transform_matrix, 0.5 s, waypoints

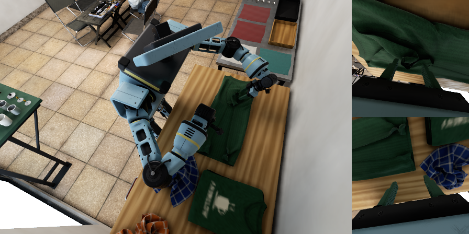R 372 -206 1010, 0 0 -100, 1 -100 0, 69. L 522 247 867, -53 -1 -85, 1 -100 1, 61. Base. Camera 439 -593 1852, -24 45 -86, 92 38 -5
right matrix: 1.000 0.014 0.000 0.372 0.014 -1.000 -0.005 -0.206 0.000 0.005 -1.000 1.010; gripper: 0.069
left matrix: 0.849 0.011 -0.529 0.522 0.004 -1.000 -0.015 0.247 -0.529 0.011 -0.849 0.867; gripper: 0.061
base: 0.000 0.000 0.000

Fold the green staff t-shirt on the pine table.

left matrix: 0.849 0.011 -0.528 0.520 0.004 -1.000 -0.015 0.249 -0.528 0.011 -0.849 0.842
